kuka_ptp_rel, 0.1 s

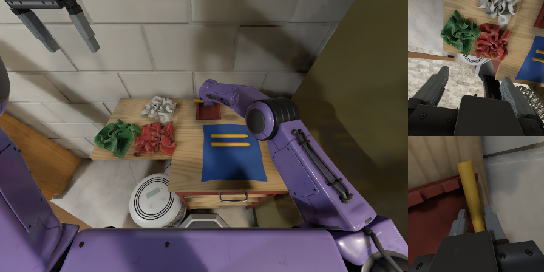R joints 107 -17 16 45 -36 -36 -31, 755 -25 888, 63 0 -77, 77 0 63, 32. L joints 155 -10 -34 60 68 -129 23, 510 331 1266, 0 0 -100, 0 -100 0, 94. Torso joints 706. Base. Head 0 54. Camera 123 0 1412, 58 0 -81, 0 -100 0

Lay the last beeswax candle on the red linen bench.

R: PTP_REL {A1 -0.19, A2 0.02, A3 -0.01, A4 -0.24, A5 0.03, A6 -0.04, A7 -0.10}
